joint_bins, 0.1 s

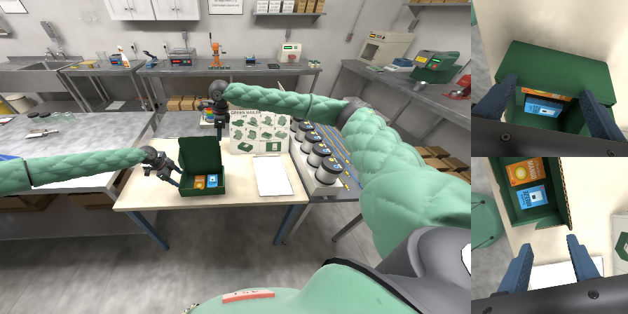R joints 80 40 -80 105 85 -91 -15, 764 -118 315, 0 9 -100, 98 -20 -2, 43. L joints 82 43 -110 97 107 -47 -59, 746 127 85, -10 -47 -88, 98 -19 0, 80. Torso joints 805. Base. Camera 142 -23 769, 69 -20 -69, -27 -96 0

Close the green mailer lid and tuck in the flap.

129 120 127 120 126 125 128 100 128 128 128 128 128 128 128 186 128 128 128 128
